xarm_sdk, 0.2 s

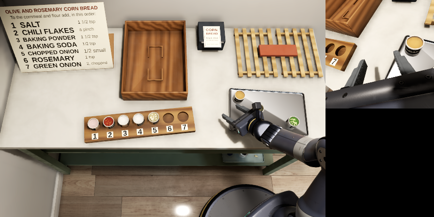R 518 -95 90, 79 1 -61, 1 -100 0, 62. Base. Camera 319 375 1202, 31 -21 -93, -57 -82 0
arm.set_servo_cartesian([517.8, -95.2, 89.7, 179.9, -52.3, 0.7])
arm.set_gripper_position(476)
base.move(0.0, 0.0, 0.0)

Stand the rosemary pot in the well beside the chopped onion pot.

arm.set_servo_cartesian([489.1, -139.7, 88.4, 179.9, -52.3, -4.8])
base.move(-0.1, -0.1, 0.0)
